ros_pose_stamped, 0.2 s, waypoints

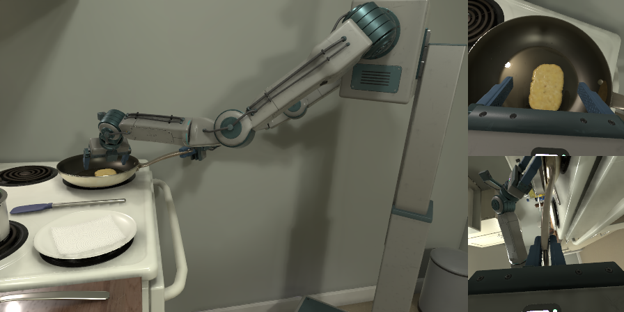R 648 235 1002, -7 100 -7, -10 -8 -99, 12. L 808 449 983, 58 -29 -76, -45 -89 -1, 110. Camera -90 1184 1363, 46 -84 -29, -86 -50 5
right_pose: {position: {x: 0.6479, y: 0.2347, z: 1.0019}, orientation: {x: -0.731, y: 0.015, z: 0.061, w: 0.679}}
right_gripper: {position: 0.0122}
left_pose: {position: {x: 0.8084, y: 0.4490, z: 0.9826}, orientation: {x: 0.914, y: -0.218, z: 0.335, w: 0.076}}
left_gripper: {position: 0.1100}

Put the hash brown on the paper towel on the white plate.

right_pose: {position: {x: 0.6477, y: 0.2348, z: 1.0026}, orientation: {x: -0.729, y: 0.015, z: 0.060, w: 0.682}}
right_gripper: {position: 0.0084}
left_pose: {position: {x: 0.8105, y: 0.4468, z: 0.9764}, orientation: {x: 0.911, y: -0.233, z: 0.330, w: 0.086}}
left_gripper: {position: 0.0960}
